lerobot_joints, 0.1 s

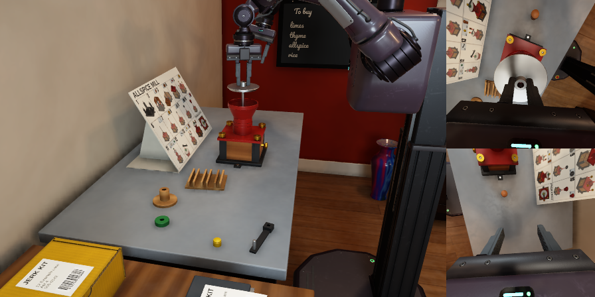R joints 144 66 -122 110 -81 24 -135, 478 -297 302, 24 20 -95, 97 -5 24, 64. L joints 135 4 -120 90 -65 45 -83, 474 -10 273, 0 1 -100, -97 -24 0, 22. Torso joints 703. Base. Camera 287 1181 553, 19 -90 -40, -98 -21 -1
{"right_j1.pos": 143.9, "right_j2.pos": 66.0, "right_j3.pos": -122.4, "right_j4.pos": 109.8, "right_j5.pos": -81.1, "right_j6.pos": 24.1, "right_j7.pos": -134.8, "right_grip.pos": 58, "left_j1.pos": 135.0, "left_j2.pos": 4.3, "left_j3.pos": -119.8, "left_j4.pos": 89.9, "left_j5.pos": -65.0, "left_j6.pos": 44.7, "left_j7.pos": -82.7, "left_grip.pos": 20, "t1.pos": 702.9, "forward.pos": 0.0, "left.pos": 0.0, "turn_left.pos": 0.0}

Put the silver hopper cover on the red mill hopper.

{"right_j1.pos": 143.9, "right_j2.pos": 66.0, "right_j3.pos": -122.4, "right_j4.pos": 109.9, "right_j5.pos": -81.2, "right_j6.pos": 24.1, "right_j7.pos": -134.8, "right_grip.pos": 58, "left_j1.pos": 134.5, "left_j2.pos": 4.5, "left_j3.pos": -119.8, "left_j4.pos": 90.4, "left_j5.pos": -64.7, "left_j6.pos": 44.0, "left_j7.pos": -82.3, "left_grip.pos": 0, "t1.pos": 702.9, "forward.pos": 0.2, "left.pos": 0.1, "turn_left.pos": 0.0}
